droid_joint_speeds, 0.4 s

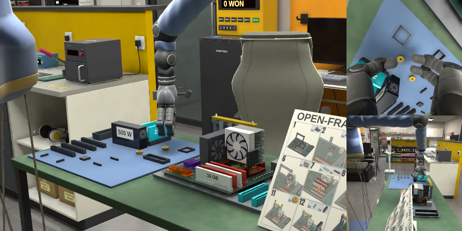R joints 91 42 -123 99 -59 -4 -44, 730 -300 73, 0 0 -100, -99 -17 0, 29, tips 0 -27 158, 15 25 160, -15 25 160. Torso joints 915. Base. Camera -961 -948 577, 91 34 -24, 34 -94 -4

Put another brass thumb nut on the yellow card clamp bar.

[-0.11, -0.11, -0.02, -0.13, 0.10, -0.01, -0.13, 0.81, 0.000, 0.000, 0.000, 0.000, 0.000, 0.000, 0.000, 0.000, 0.000, 0.013, 0.000, 0.000, 0.000]
